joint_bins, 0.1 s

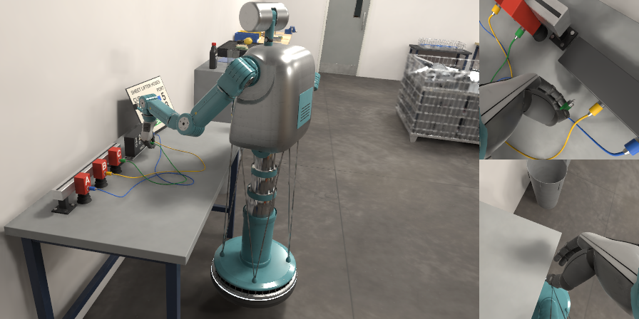R joints -30 56 23 129 57 -87 114, 297 -382 962, 16 62 -77, 6 -78 -62, 31, tips 15 24 124, 21 70 125, 4 69 125. L joints 37 13 -20 75 23 -104 120, 515 200 887, 13 -60 -79, 21 -76 62, 7, tips 16 -34 124, 22 -58 125, 4 -55 125. Torso joints 404. Base. Camera -617 1549 1615, 40 -82 -42, -88 -46 6

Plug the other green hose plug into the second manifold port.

128 128 128 128 128 128 128 81 128 128 128 128 128 128 128 128 128 133 127 128 119 128 131 126 0 128 128 128 128 128 128 128 128 128 128 128 128 128
